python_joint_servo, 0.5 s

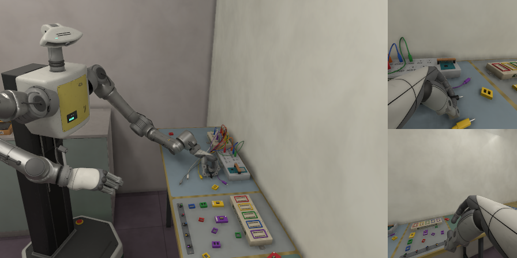R joints 26 114 -51 113 -118 -15 -99, 537 -419 281, 43 60 -67, 90 -22 38, 8, tips 17 33 122, 19 68 124, 7 46 80, -11 44 71. L joints 29 24 -34 86 10 -51 86, 758 152 3, 29 -54 -79, -88 -47 0, 0, tips 18 -39 121, 19 -61 123, 6 -47 79, -11 -44 71. Torso joints 748. Base. Camera 967 -1196 901, -21 88 -42, 97 25 5
right.servo_j([0.458, 1.997, -0.882, 1.972, -2.061, -0.262, -1.728])
right.gripper.move(0.008)
right.move_thumb(0.017, 0.033, 0.122)
right.move_index(0.019, 0.068, 0.124)
right.move_middle(0.007, 0.046, 0.080)
right.move_ring(-0.011, 0.044, 0.071)
left.servo_j([0.499, 0.418, -0.588, 1.497, 0.172, -0.884, 1.501])
left.gripper.move(0.000)
left.move_thumb(0.018, -0.039, 0.121)
left.move_index(0.019, -0.061, 0.123)
left.move_middle(0.006, -0.047, 0.079)
left.move_ring(-0.011, -0.044, 0.071)
torso.move(0.748)
base.move(0.000, 0.000, 0.000)

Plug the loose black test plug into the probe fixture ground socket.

right.servo_j([0.457, 1.998, -0.882, 1.972, -2.060, -0.263, -1.729])
right.move_thumb(0.017, 0.033, 0.123)
right.move_middle(0.007, 0.047, 0.080)
left.servo_j([0.510, 0.429, -0.580, 1.538, 0.188, -0.928, 1.498])
left.move_thumb(0.019, -0.054, 0.116)
left.move_index(0.022, -0.046, 0.116)
left.move_middle(0.007, -0.047, 0.073)
left.move_ring(-0.011, -0.044, 0.064)
